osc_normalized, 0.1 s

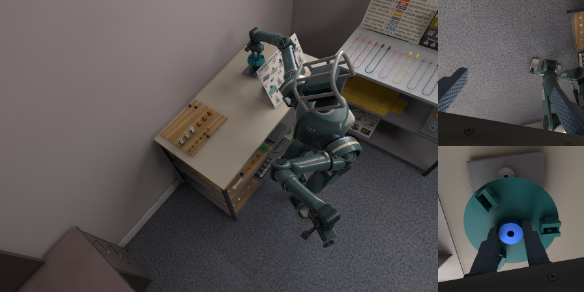R 27 -804 111, 0 0 -100, 60 -80 0, 29. L 314 475 379, 0 0 -100, 0 -100 0, 110. Base. Camera 610 650 1548, -5 -52 -85, -93 34 -15

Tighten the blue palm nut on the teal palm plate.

[0.000, 0.000, 0.000, 0.005, -0.004, -0.328, 0.56, 0.000, 0.000, 0.000, 0.000, 0.000, 0.000, -1.00, 0.000, 0.000, 0.000]
